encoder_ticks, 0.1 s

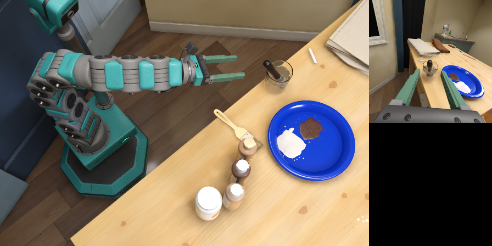R joints -34 -1 0 19 44 14 128, 450 445 1064, 43 86 -28, 90 -41 12, 54. Torso joints 210. Camera 790 12 1945, -32 22 -92, 65 76 -4
1659,2041,2051,2267,2548,2208,3506,54,210

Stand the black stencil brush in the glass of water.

1667,2042,2049,2264,2546,2214,3513,54,210
